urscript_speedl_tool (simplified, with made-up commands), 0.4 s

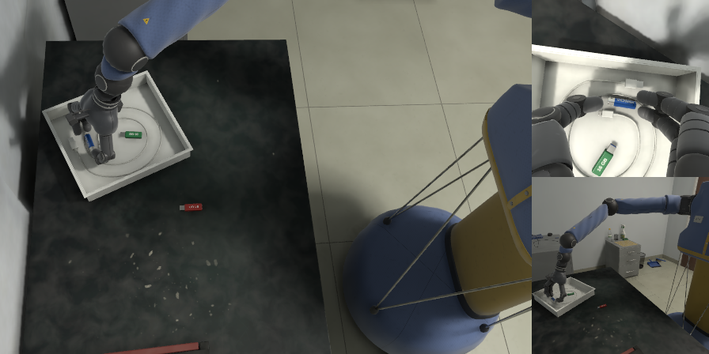R -292 1233 641, -34 93 -11, -53 -9 84, 52, tips 0 -38 162, 15 34 162, -15 40 170. Camera 1960, 11 90 42, 99 -12 0

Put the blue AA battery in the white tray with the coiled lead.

speedl(in_tool([0.004, 0.002, -0.014, 0.00, 0.00, 0.00]), a=5)
rq_move(165)
set_thumb([0.000, -0.002, 0.003])
set_index([0.000, 0.003, 0.002])
set_middle([0.000, -0.005, -0.007])
